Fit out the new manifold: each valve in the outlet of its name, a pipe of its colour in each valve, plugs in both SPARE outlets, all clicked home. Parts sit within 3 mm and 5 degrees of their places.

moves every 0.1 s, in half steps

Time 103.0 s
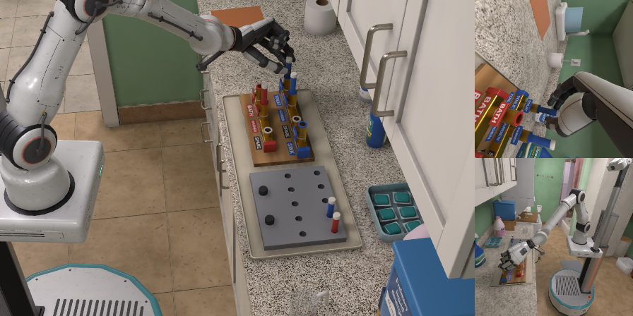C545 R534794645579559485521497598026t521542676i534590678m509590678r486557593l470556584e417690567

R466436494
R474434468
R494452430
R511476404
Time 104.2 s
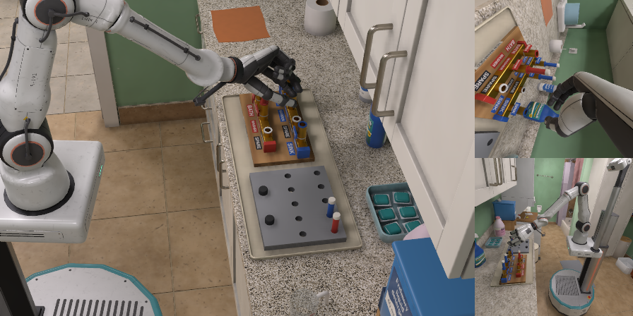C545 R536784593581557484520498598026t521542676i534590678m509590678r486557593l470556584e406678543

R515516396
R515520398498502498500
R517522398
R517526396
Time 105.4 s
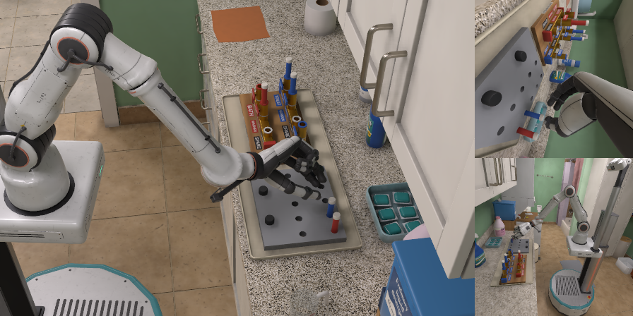C545 R548806533582555483521499598026t521542676i534590678m509590678r486557593l470556584e426688524

R508518490
R504506498
hold
hold
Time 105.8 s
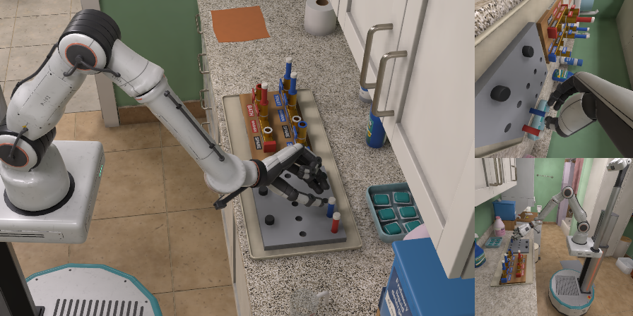C545 R549809532582555482521500598026t521542676i534590678m509590678r486557593l470556584e428689523

hold
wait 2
R498496502
hold
hold
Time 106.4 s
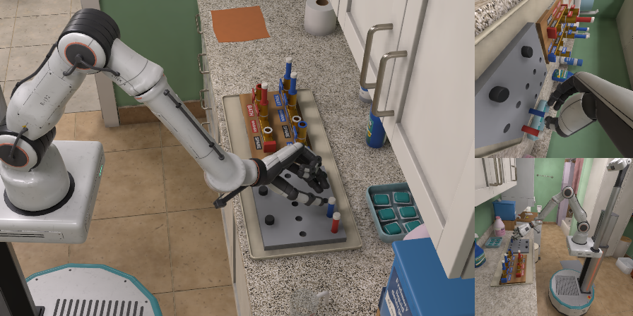C545 R549808533582555482521500598026t521542676i534590678m509590678r486557593l470556584e428689523

hold
hold
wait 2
R512514496
R528530492
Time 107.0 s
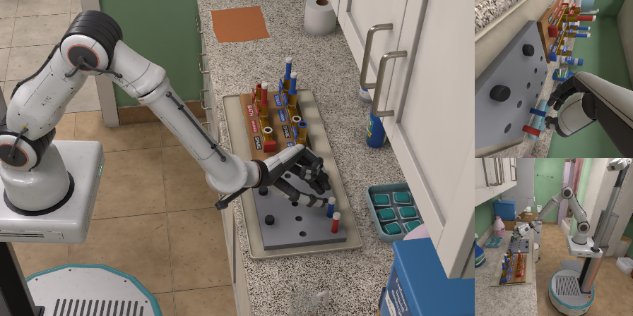C545 R551811532581555482521500598026t521542676i534590678m509590678r486557593l470556584e430690523

R534540492
R528536494t500501500i500498500m500498500
R516524496t500504500i500496500m500495500
R506510496i500496500
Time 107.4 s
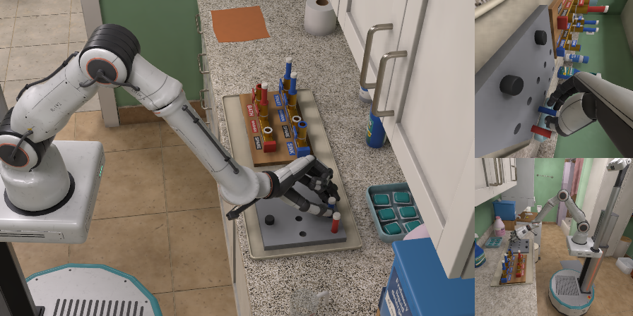C545 R557818531581555482521500598020t521545676i534587678m509586678r486557593l470556584e437697521

R502500498i500496500m500495500
Rt500503500i500496500m500495500
Ri500495500m500495500
Rt500503500i500495500m500495500
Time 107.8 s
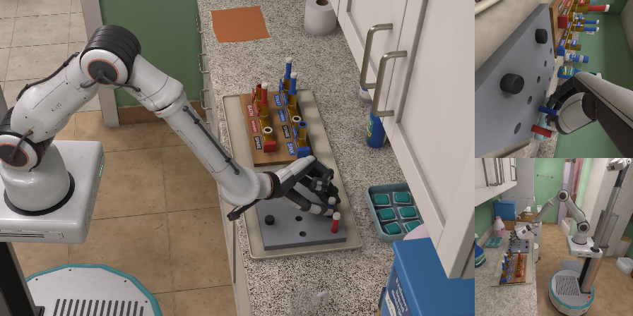C545 R557818531582555482521500598012t521548676i534582678m509580678r486557593l470556584e438697521

Rt500503500i500495500m500495500
Rt500499500i500501500m500498500
Rt501509497i499496498m499497498r500501499l500500499
Rt502519494i498492497m499493496r500500496l500500496
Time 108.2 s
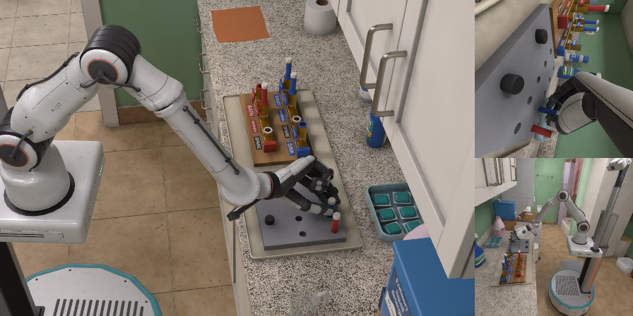C545 R557818531582555482521500598009t521549676i534581678m509578678r486557592l470556584e438697521

Rt503525492i497488496m499490495r500500496l501500496
Rr500500496l501501496
Ri498487495m499489495r500501496l501501496
R498496500t502515495i499489496m500492496r500501496
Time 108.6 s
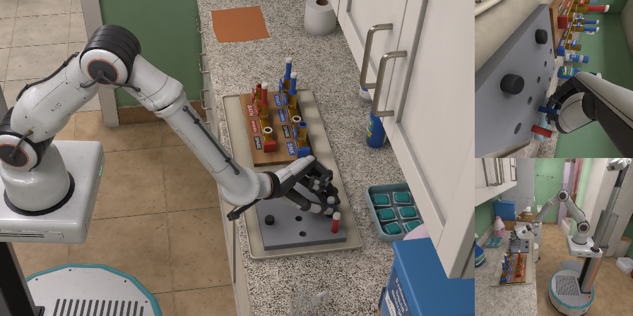C545 R557818531581555482521500598006t521551676i534581678m509577677r486557587l470557578e438697521

R498482500t502514496i498490497m500493497r500501496l500501497
R498466502r500501496l500501497
R494444522t502517494i497489496m499492496r500501496l500501497
R488432548t502516495i498490496m499493496l500501497
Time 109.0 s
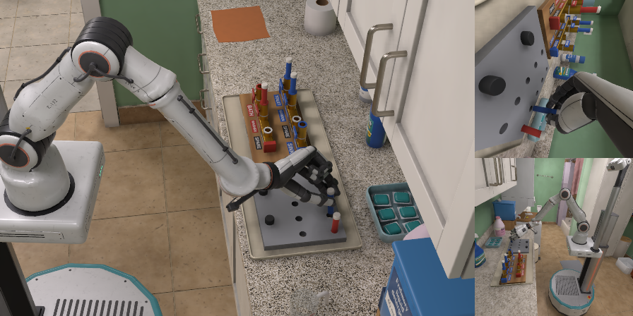C545 R557809534582555482521500598007t521550676i534580678m509577677r486558582l469558574e434693523

R482434572r499502498
R478446586t502515496i498491497m499494497r499502498
R476454590500500502500l500501499
R478456590t502515495m500494497r500502499
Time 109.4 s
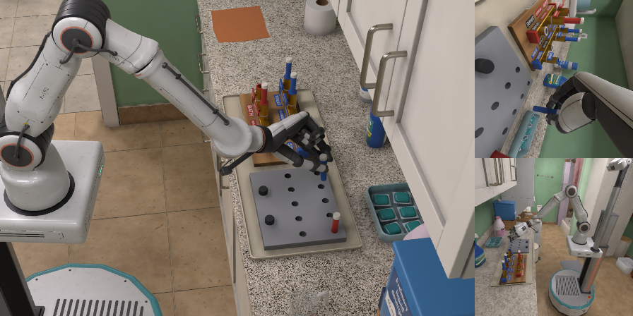C545 R552798552581556482522500598007t521550676i533581678m508577677r486560580l469560572e424686531

R476458592500498502500
R476462592
R476464594502498502500
R476466596
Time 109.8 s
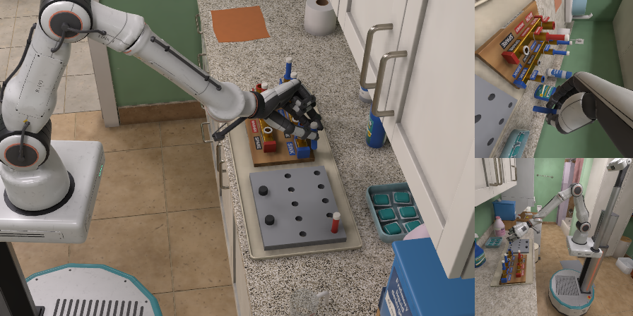C545 R547790573580557482521501598007t521551676i533581678m509577677r486561579l469560572e416682538

R476472596502500502500
R476480592
R480494572
R484508548500498500500
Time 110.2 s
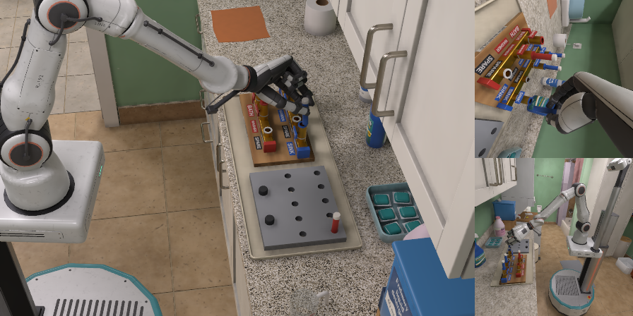C545 R543788591579558482522501598007t521551676i533581678m509577677r486561579l469560572e412681543

R492514522t503517495i498489496m499493497
R496510504t502515495i498490496m499494497
hold
hold
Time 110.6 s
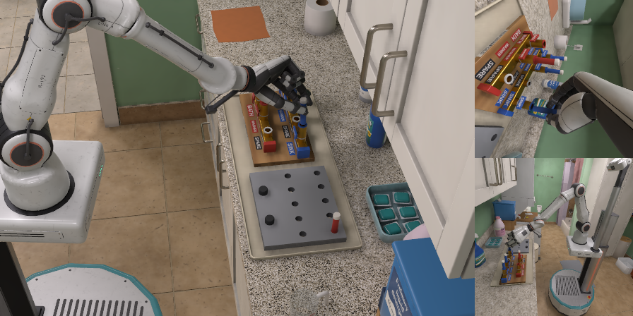C545 R543790593580558482521501598007t520551676i533580678m508577677r486561579l469560572e413681545

hold
Rt503515496
hold
R498498496
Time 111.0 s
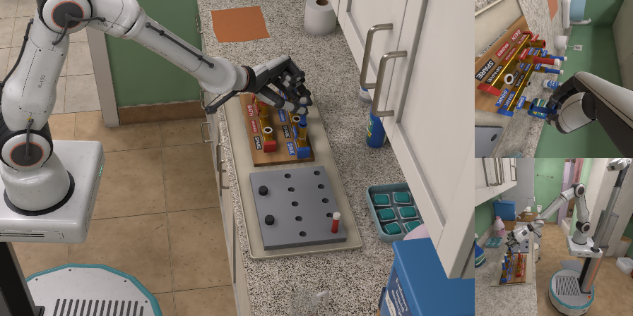C545 R543790593580558483521501598007t520550676i533580678m508577677r486561579l469560572e413681545

hold
hold
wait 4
R498500500504500502500
R498502502508500504500
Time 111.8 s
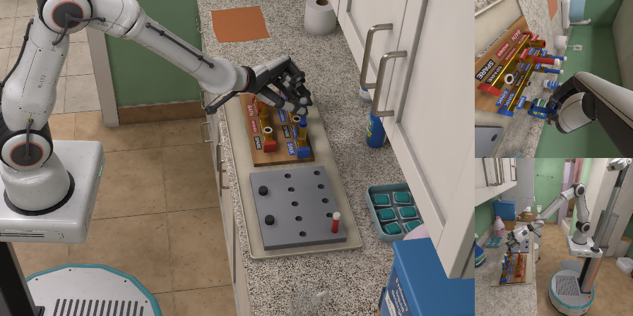C545 R542790593579559483521500598007t520550676i533580678m508577677r486561579l469560572e413681545

R498504500506502504500
R498506498
R498508498500500500500
R498508498
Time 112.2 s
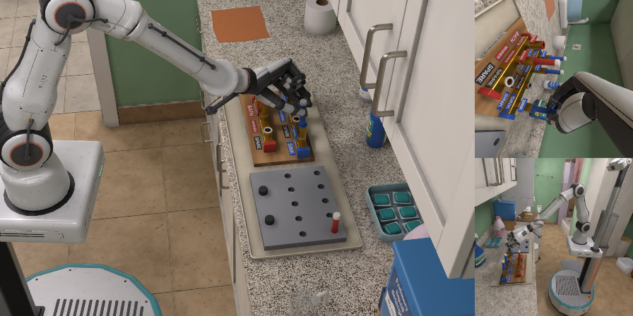C545 R542792593578560484521498598007t520550676i533580678m508577677r486561579l469560572e415682545

R498504496
R498500498
hold
hold
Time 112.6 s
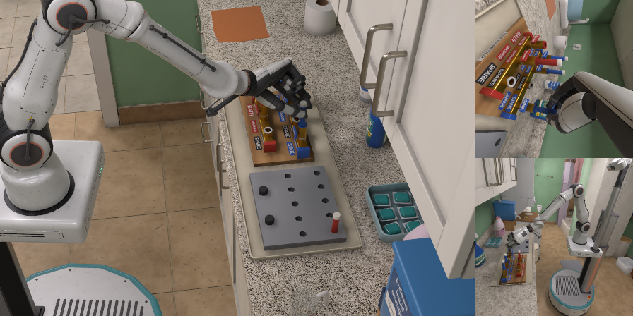C545 R543793593578560484521498598007t520550676i533580678m508577677r486561579l469560572e415682545

R500504496504500502500t504518494i498489496m500493497
R502514492508500504500t505527490i497484494m500489495
R500522492t505528489m499488494
R498526494t505529489i497483494m499487494
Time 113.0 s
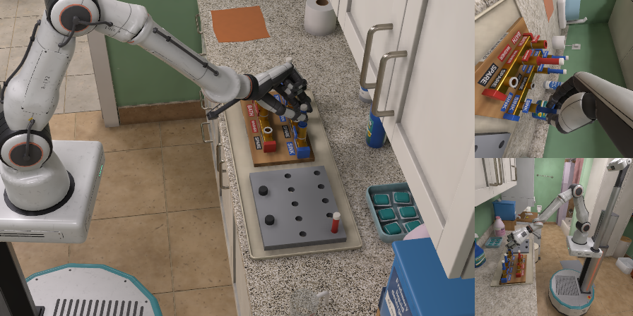C545 R543795593577562487521495598006t520551676i533580678m509577677r486561579l469560572e417683545

R494530492t506532487i496481493m499485493
R494538490t508536484i496479491m499483491
R496540490t508540482i496478491m499480489
R496536492
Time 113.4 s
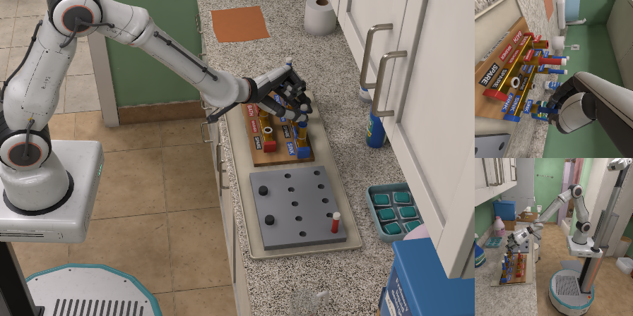C545 R543796593579561488521493598004t518552675i534580678m511577677r486561579l469560572e419684545

R496524494
R496510494m494481489
R496500496
R496492498
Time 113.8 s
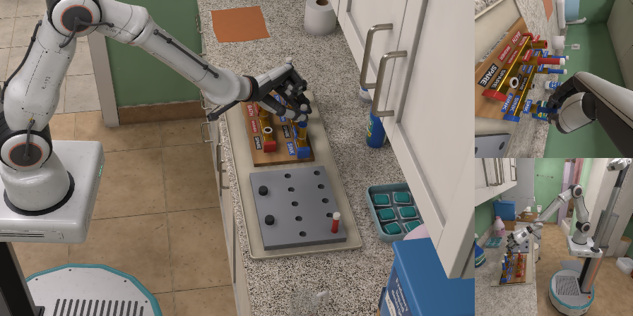C545 R543796593577562487521494597005t519552675i534580678m512577678r486561579l469560572e418684545

R496490498
hold
hold
R496494498t503521493i497489496m497490495
R496496498t499500500i500499500m500499500
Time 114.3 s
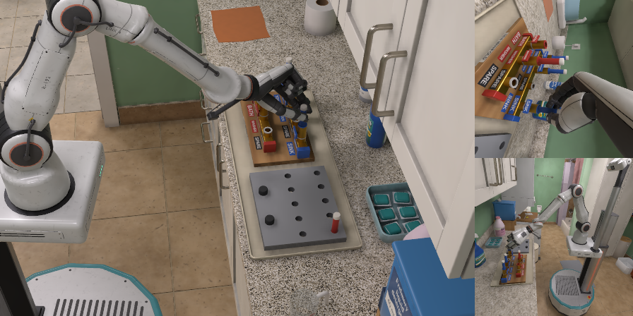C545 R543796593577563487521494598005t520552676i534580678m512577678r486561579l469560572e417683545

Rt500499500i500501500m500501500
Rt500499500i500501500m501501500
Rt500499500i500502500m500502499
Rt500498500i500502500m500502499
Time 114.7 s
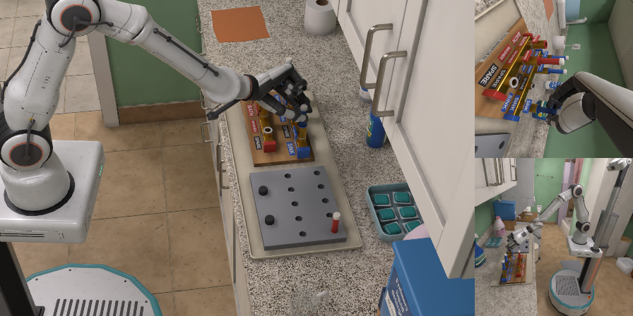C545 R543795593577562486521495598011t519549676i535583679m512580679r486561579l469560572e417683545

Rt501492500i500508500m500512499r500497504l501497503
R496496498i499507500m499513499r500496505l500498504
R488486500t501496501m497508500r500498509l501497508
R478472502m497501500r500500506l501499505
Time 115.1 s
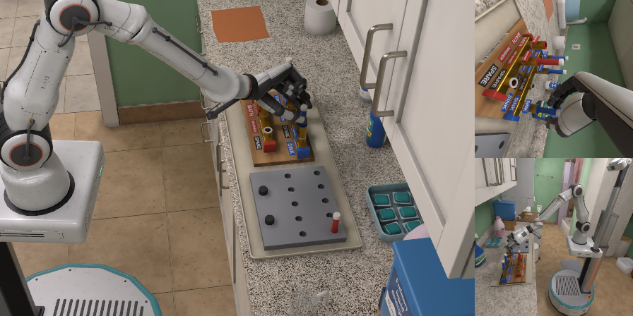C545 R542794593577562486521495598028t520542676i534590678m511593678r486558586l469557577e416683545

R468448500t501501500m498498500r500500504
R466432490r500500503l500500502
R482444454500498500500r500500503l500500502
R504468418498498500500r500500503l500500502
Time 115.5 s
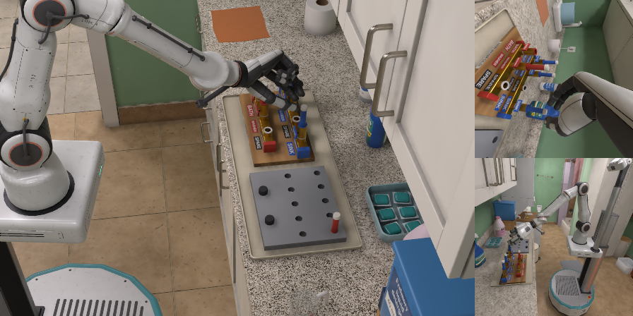C545 R536783590578562487521495598026t521543676i534590679m509591678r486558591l469556581e405678541

R517494398498496500500r500500502l501500502
R517510398498494498500r500499502l501500502
R515520396498494496500
R515524396498494496500l500499501
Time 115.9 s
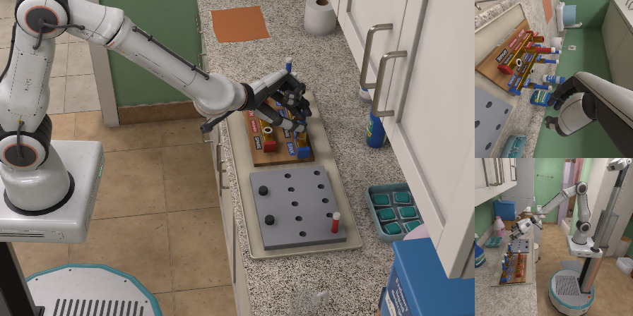C545 R540784569579560490516496599026t521543676i534590678m509591678r486557594l470556584e407678535

R515528400496494496500
R517530402496492496500
R517534402496492496500
R517536402496494496500
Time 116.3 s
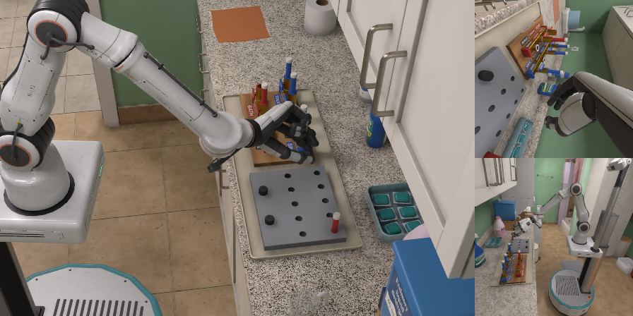C545 R544791548582558494509497600026t521543676i534590678m509591678r486557594l469555584e415681528

R515538404496494496500
R516540408496494496500
R516544412
R516546420498498498500
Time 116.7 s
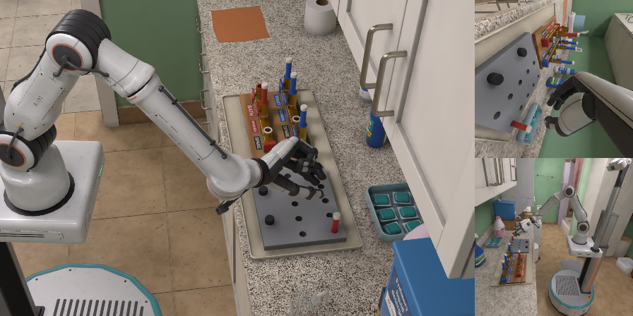C545 R548800527583555497504499600026t521543676i534590678m509591678r486557594l469555584e425688518

R514542440
R512534462
R508520484
R504510496
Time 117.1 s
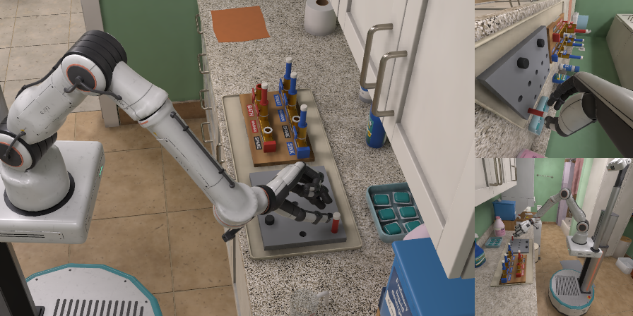C545 R551808518584555498503499600026t521543676i534590678m509591678r486557594l469555584e432694512

hold
hold
hold
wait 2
R498498502
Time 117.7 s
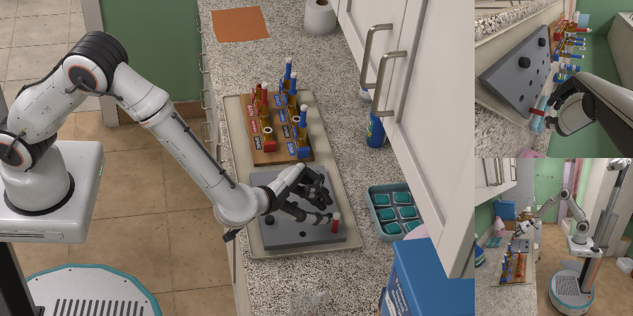C545 R551808518584555497504500600026t521543676i534590678m509591678r486557594l469555584e432694512

hold
R500498502
hold
R498498500
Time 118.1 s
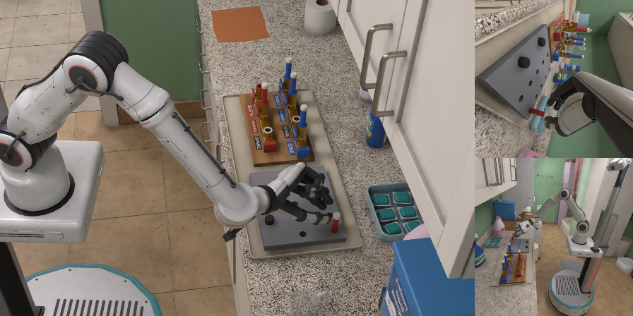C545 R551808518584555497504500600026t521543676i534590678m509591678r486557594l469555584e432694512

hold
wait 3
R510514500
R524532500
R530540500
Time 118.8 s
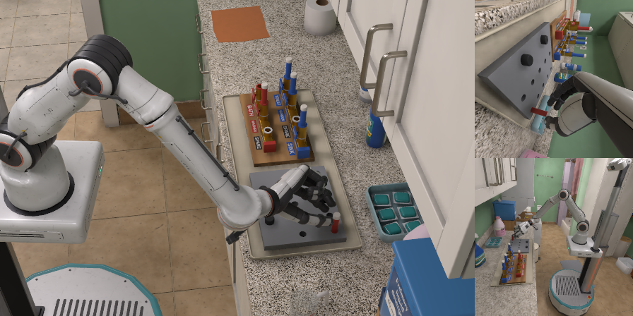C545 R554812518583555497504500600026t521543676i534590678m509591678r486557594l469555584e435697511

R528536500t500502500i500496499m500498500
R518524500t500504500i500493499m500496500
R508512500i500494500m500496500
Rt500504500i500496500m500496500
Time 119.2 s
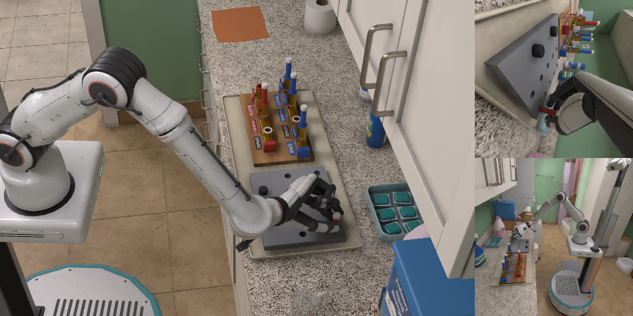C545 R559818518583555497504500600018t521546676i534584678m509587678r486557594l469555584e440703510

Rt500503500i500495500m500496500
Rt500504500i500495500m500495500
Rt500501500i499500500m500495500
R498496500t500499500i499501500m500495500
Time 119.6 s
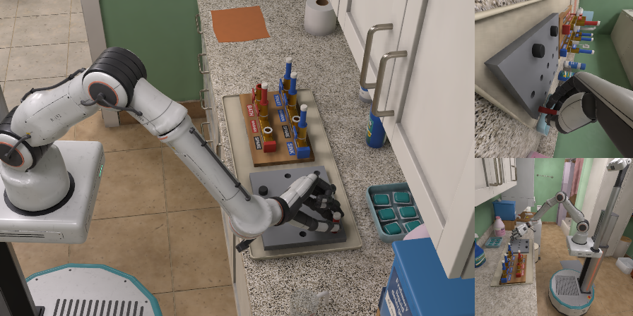C545 R559818518584555497504500600012t521548677i534582679m509581678r486557594l469555584e440703510

R498480500m500495500
R498460502t500507498i500496499m500499499
R494432514t501518495i499491497m500497497r500501496l501501497
R486416530t502525492i498488496m499493495r500500496l501501496
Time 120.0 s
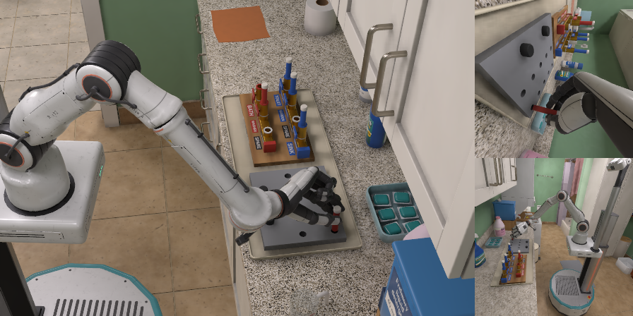C545 R558810519584555497504500600009t521550676i534581678m509580678r486557593l470555583e436698512

R480412550t503524492i498487496m499490495r500500496
R472422568m499489495r500500496l501501496
R470432580i497487495r500500496
R468440584r500501496l501501497
